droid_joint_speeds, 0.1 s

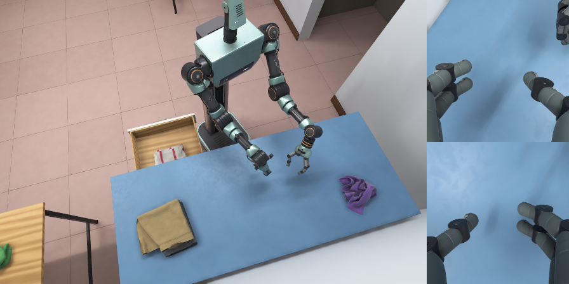R joints 31 -10 70 3 -97 0, 588 -112 904, 5 21 -98, 99 9 7, 45, tips 0 -32 146, 12 30 146, -12 30 147. L joints 42 -10 58 27 -75 10, 701 15 993, 34 -58 -74, -94 -21 -27, 60, tips 0 39 146, 12 -38 147, -12 -38 146. Torso joints 811. Base. Camera 813 -560 2301, -36 19 -91, 55 84 -4

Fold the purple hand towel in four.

[-0.02, 0.01, 0.04, 0.01, -0.02, -0.01, 0.64, 0.000, 0.000, 0.000, 0.000, 0.000, 0.000, 0.000, 0.000, 0.000, -0.02, -0.02, 0.04, -0.03, -0.02, 0.01, 0.52, 0.000, 0.000, 0.000, 0.000, 0.000, 0.000, 0.000, 0.000, 0.000, 0.000, 0.228, 0.199, 0.16]
